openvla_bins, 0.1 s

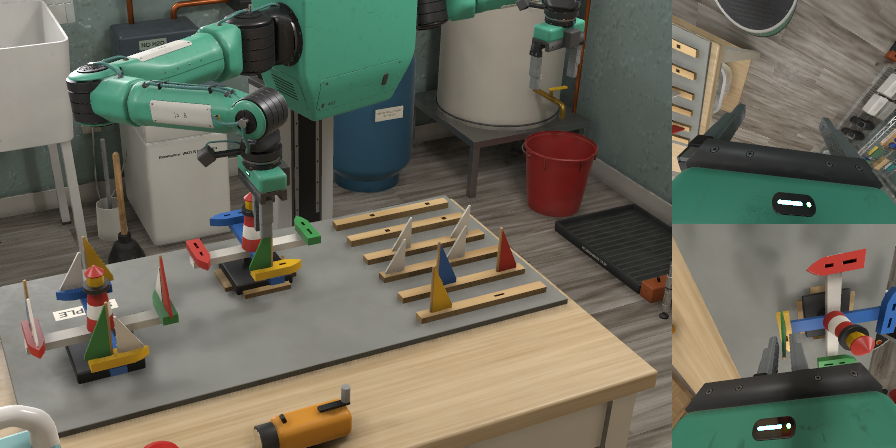R -124 5 1690, -1 88 48, -41 -44 80, 16. L 464 -313 2111, -1 87 49, 78 -30 54, 110. Base. Camera 1833, 1 -88 -48

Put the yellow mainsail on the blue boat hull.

132 117 122 128 128 128 38 128 128 128 128 128 128 255 128 128 128
